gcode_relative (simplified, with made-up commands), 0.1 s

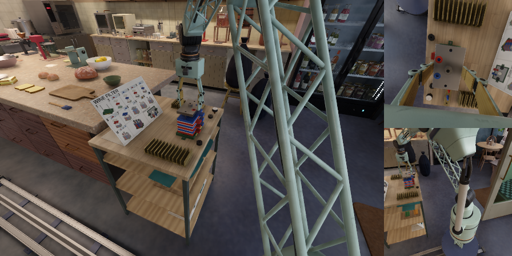R 840 -33 1027, 1 0 -100, 64 77 0, 93. Base. Head -16 37. Camera 64 185 1465, 77 -23 -60, -28 -96 0

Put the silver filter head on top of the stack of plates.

G91 G1 X0.1 Y-1.0 Z-3.7 A0.0 B0.0 C0.0 S85.1
